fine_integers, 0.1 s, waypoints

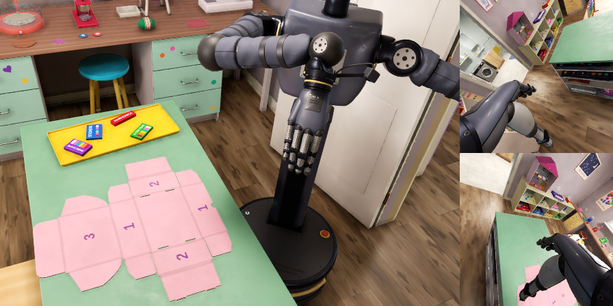R 597 24 1263, 0 0 -100, 100 0 0, 96, tips 15 -12 123, 21 106 124, 4 106 125, -13 107 122, -28 104 102. L 420 444 1249, 0 0 -100, -100 0 0, 96, tips 15 12 123, 21 -106 124, 4 -106 125, -13 -107 122, -28 -104 102. Base. Camera 1344 22 1853, -74 -17 -64, -29 96 7
59713,2372,126314,-22224,-22199,14,9600,1493,-1204,12306,2112,10563,12425,394,10631,12533,-1255,10667,12163,-2815,10435,10224,41989,44377,124902,22210,-22209,8,9600,1503,1197,12309,2111,-10565,12424,397,-10619,12530,-1256,-10691,12154,-2816,-10437,10222,0,0,0

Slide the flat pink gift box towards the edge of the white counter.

59712,2401,126298,-22218,-22204,8,9600,1492,-1200,12307,2113,10562,12425,393,10631,12533,-1256,10666,12164,-2816,10434,10224,41964,44388,124919,22213,-22211,4,9600,1503,1197,12309,2111,-10565,12424,397,-10619,12530,-1256,-10691,12154,-2816,-10437,10222,8011,-1,-1
